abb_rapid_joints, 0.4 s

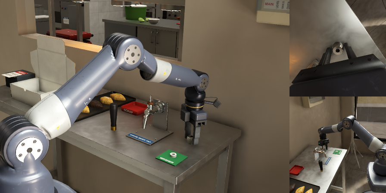R joints 26 62 47 0 72 -166, 617 -266 18, 0 1 -100, -64 -77 -1, 46. Torso joints 483. Base. Camera -499 -627 576, 84 42 -33, 46 -89 3
MoveAbsJ [25.7,61.8,46.5,0.5,71.6,-165.7], vmax, fine, tool0;
g_MoveTo 45.9;
Set_torso [483.3];
Set_base [0.0,0.0,0.0];

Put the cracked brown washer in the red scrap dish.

MoveAbsJ [25.2,55.6,48.3,-0.1,72.9,-165.9], vmax, fine, tool0;
g_MoveTo 41.9;
Set_base [0.0,-0.1,0.0];
